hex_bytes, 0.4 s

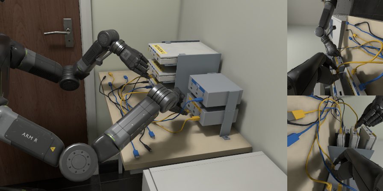R 171 498 854, 72 64 27, -29 -7 95, 3, tips 13 34 125, 16 58 126, 7 45 62, -10 43 56, -22 42 50. L 31 417 995, 75 64 15, -25 7 96, 3, tips 14 -34 125, 17 -58 127, 7 -45 63, -10 -43 56, -22 -42 51. Base. Camera 576, 2 46 89, 100 -4 0

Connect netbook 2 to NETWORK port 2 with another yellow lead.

7E17F28317EF805817FFF8008008008008008008008008008008008008008008007E781781A8297D17AAFFF800800800800800800800800800800800800800800800800800800
